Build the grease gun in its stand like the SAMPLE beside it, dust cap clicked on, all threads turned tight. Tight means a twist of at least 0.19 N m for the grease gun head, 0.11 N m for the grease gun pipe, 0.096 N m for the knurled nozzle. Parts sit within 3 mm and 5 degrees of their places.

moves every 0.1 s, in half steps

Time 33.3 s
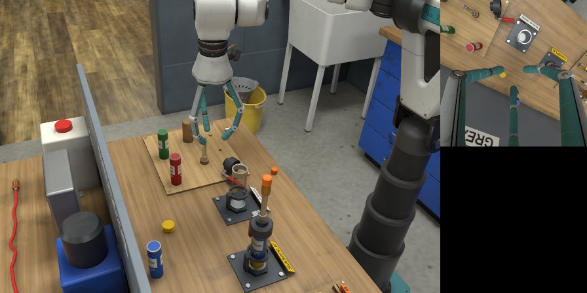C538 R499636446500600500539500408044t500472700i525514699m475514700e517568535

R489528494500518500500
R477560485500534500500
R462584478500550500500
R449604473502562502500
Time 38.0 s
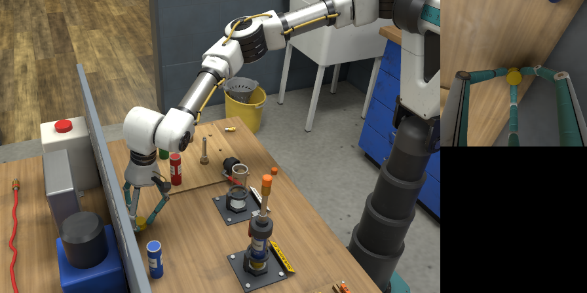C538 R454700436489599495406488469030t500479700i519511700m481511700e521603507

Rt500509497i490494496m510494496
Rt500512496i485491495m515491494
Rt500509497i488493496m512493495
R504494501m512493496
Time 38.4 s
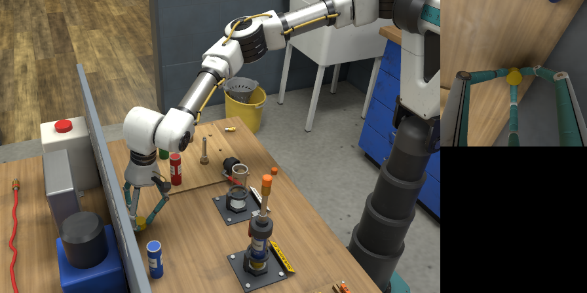C538 R454700436489599495406488469027t500481699i517510699m482511699e521603507

R504488501
R512474502502496500500i488494496e494482511
R525456505502490500500
R547440512500480498500
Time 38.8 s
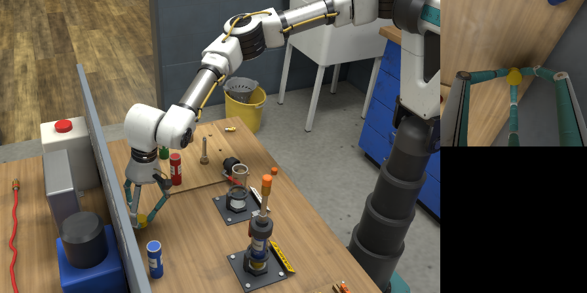C538 R455697436489599495406488467027t500481699i517510699m482511699e520601509

R567428520500472498500
R582424526500466498500
R590418527500464498500
R594418528500464498500t500510497i485492495m514491495e497460583
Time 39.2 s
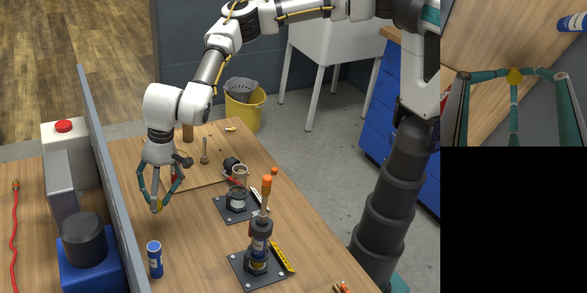C538 R467685440490599494413488452027t500481699i517510699m482511699e518595524

R596418529500466498500t500512496i484491494m516490494e500458578
R596420529500466498500i483491494m517490494e503454574
R598422529500466498500e506462569
R600424529500466498500e508464567
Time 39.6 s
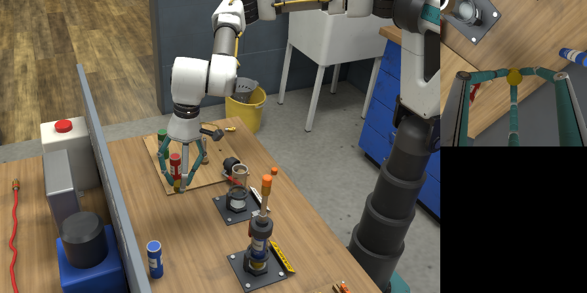C538 R482672445491599492424488436026t500482698i517510699m482511699e518588537

R604430530500466498500
R606438533502464498500
R609448533502460500500
R609464533500458500500
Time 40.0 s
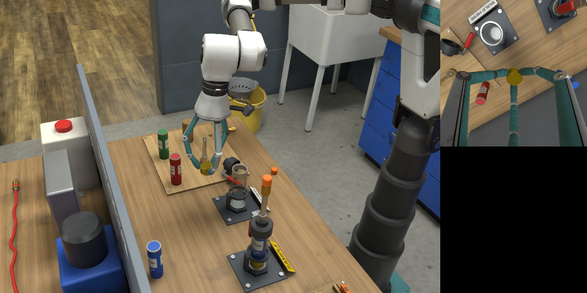C538 R499662450493599491439488422026t500482698i517510699m482511699e520584547

R610484532500458500500t500509497i485493495m515491495
R594498528500462498500t500507498i488494496m512493496
R574508520500470498500e512500531
R547510512500480498500
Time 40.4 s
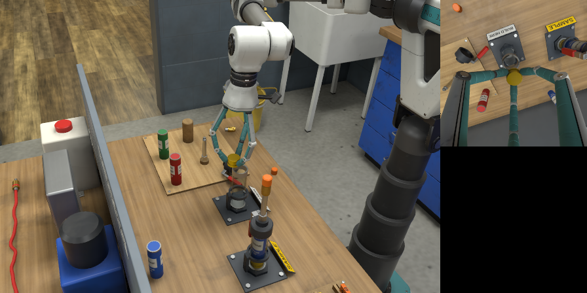C538 R515660455495599489458488410027t500481699i517510699m482511699e523584554

hold
R512502501
hold
hold
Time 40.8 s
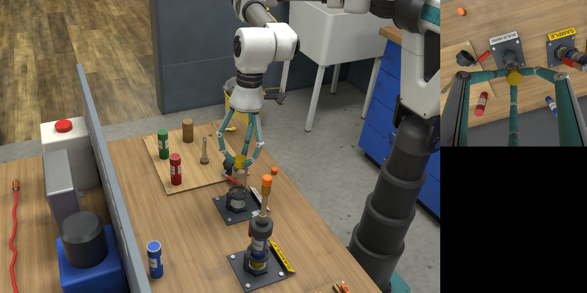C538 R518662456496599489462488408027t500481699i517510699m482511699e523583555

hold
R502502498500500502500
R504506499499500506500
R504512501498500508500
R506516501496500507500
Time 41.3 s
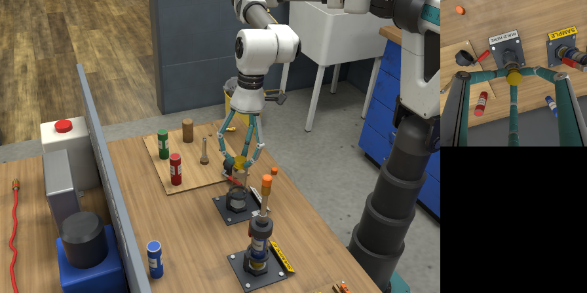C538 R518663456494599488462487408027t500481699i517510699m482511699e523584555

R504516501497500505500
R504514499
R502508498500500502500
hold
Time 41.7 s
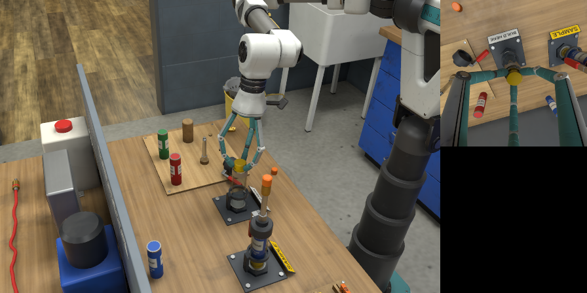C538 R518665456492599487462485409027t500481699i517510699m482511699e524586556

R502498498
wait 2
Rt500504499i494497498m506497498
Rt500499500i500500501m500500501
Ri501500500m499500500
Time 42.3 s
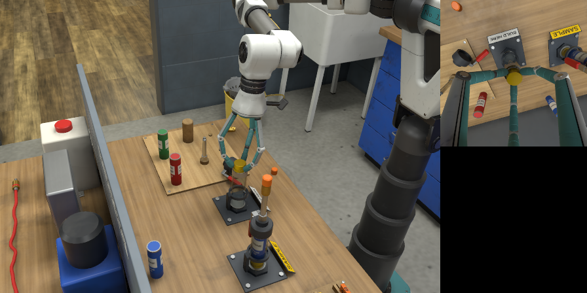C538 R518665456492599487462485409029t500481699i518511699m481511700e524586556

Rt500498500i501501500m499501500
Rt500498500i501501499m499501499
Rt500498500i502501500m498501500
Rt500495500i505503500m496502500
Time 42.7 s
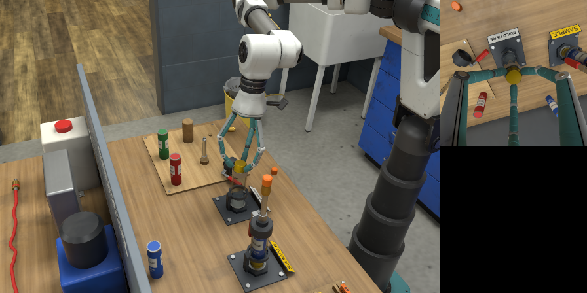C538 R518665456492599487462485409033t500478699i520512699m479512699e524586556

Rt500495500
Rt500496500
Rt500498501
R502496498i501500500
hold
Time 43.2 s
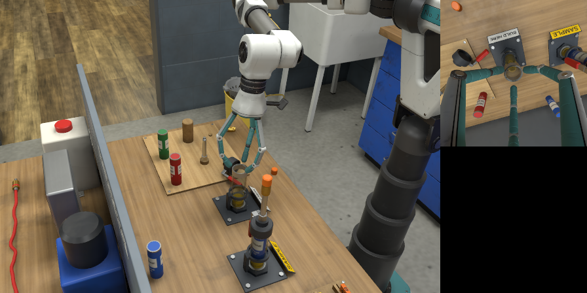C538 R518665456492599487462485409043t500472700i524514699m476514700e524586556

R501492496
R499484494500502500500
R488474481500508500500
R473464462500518500500
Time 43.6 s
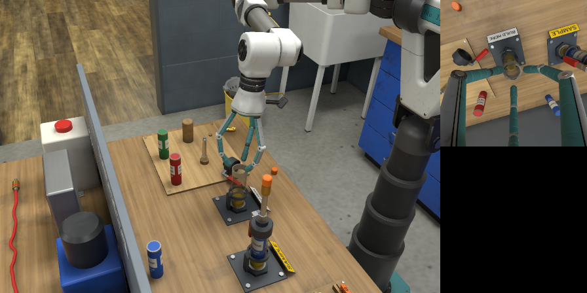C538 R517664455492599487461485409043t500472700i525514699m476514700e524585555

R454460439500526498500
R437464419500534498500
R426474407501538496500e472488402
R421488401500538498500e475490397
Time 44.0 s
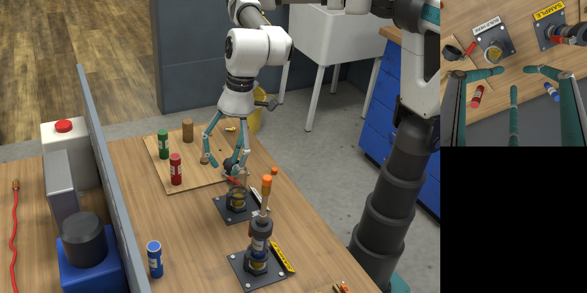C538 R507658444491599489446486417043t500472700i525514699m476514700e519583543

R420498397500538498500
R420508397500536500500
R421516399500536500500
R421524401500536500500
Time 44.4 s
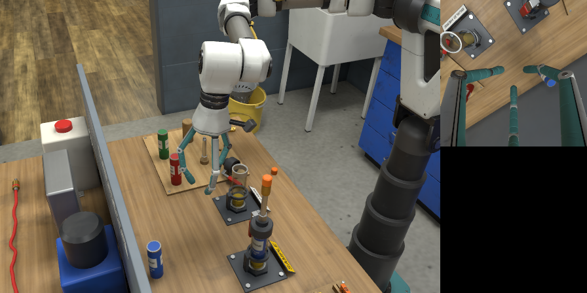C538 R494659427491599492430488430043t500472700i525514699m476514700e516583524

R421530401500536500500
R421536401500538500500
R422540404500538502500
R427544409500538502500e531518363
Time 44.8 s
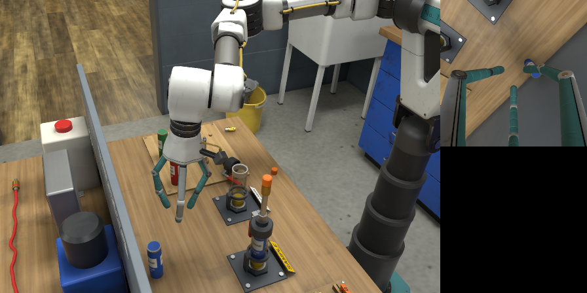C538 R480665411491599494416489446043t500472700i525514699m476514700e518587502

R439540424500534502500
R455532441500526502500
R471520463497516503500
R487510483499508504500
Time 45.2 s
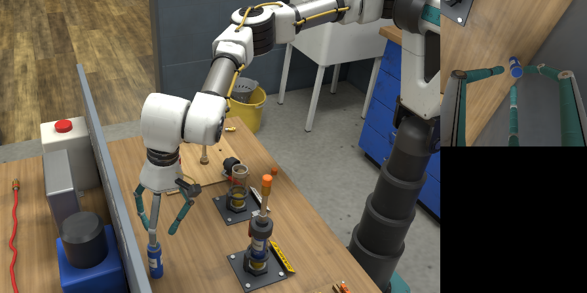C538 R471671400490599496409489461043t500472700i525514699m476514700e523589484

hold
hold
hold
hold
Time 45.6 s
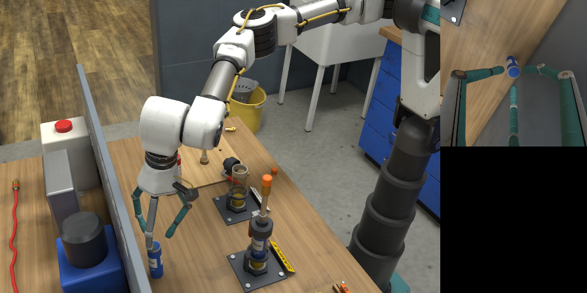C538 R470672400489599496408488462043t500472700i525514699m476514700e524589483

R502508500498500500500
R500522500
R498540500
R497552497
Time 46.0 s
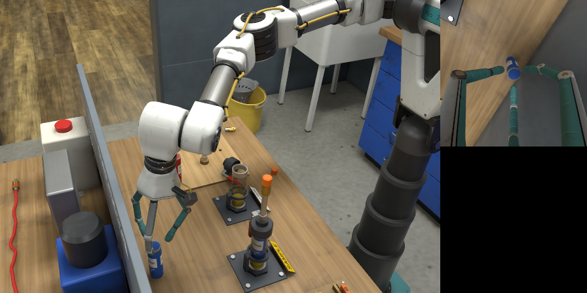C538 R470676400489599495408488462043t500472700i525514699m476514700e524591483

R497548497
R498536498
R500518500
hold
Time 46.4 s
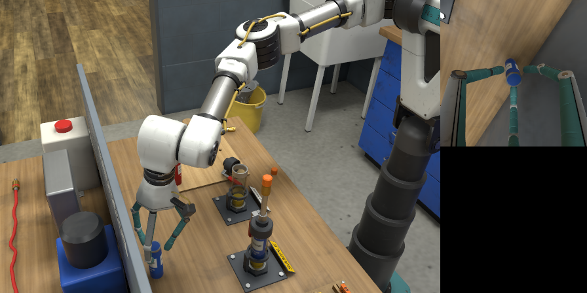C538 R469682400489599495408488462043t500472700i525514699m476514700e526595480

hold
hold
Rt500503500i498499500m502498500
Rt500506500i496498500m504497500
Rm504498500
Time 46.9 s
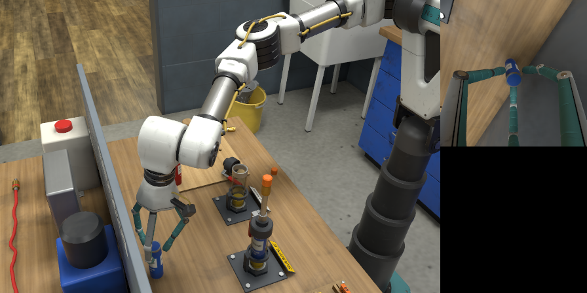C538 R469682400489599495408488462036t500477700i522513699m479512700e526595480

Rt500505500i496498500m505498500
Ri496498500m504498500
Ri496498500
Rt500505498i496498499m505497498
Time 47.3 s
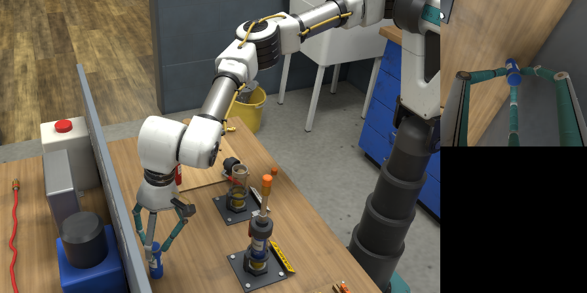C538 R469682400489599495408488462029t500479700i518511699m482511700e526595480

Rt500510497i491495497m511493496
Rt500511496i489493496m513492495
R504490501500502500500
R507480504t500509497i490494496m511492496
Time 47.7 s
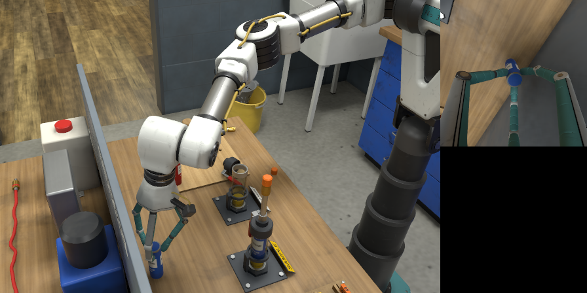C538 R469682400489599495408488463026t500482699i518510699m483511699e526595480

R517462516500506500500i489494496m512491496
R530446531500510500500t500510497i488493495m513490495e471474559
R546432551500516500500i487493496m514490495e462466590
R560422564500520500500t500513496i485491494m517489493
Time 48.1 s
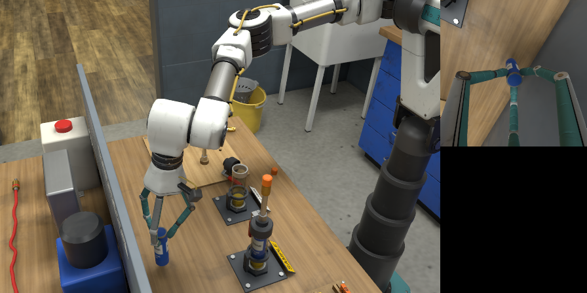C538 R472675404488599495406487467026t500481699i517510698m483511699e522592489

R570420574500520498500t500515495i482490493m520487492
R572418577500520498500t500517495i480489492m522486491
R573418579500520498500
R575420579500522498500
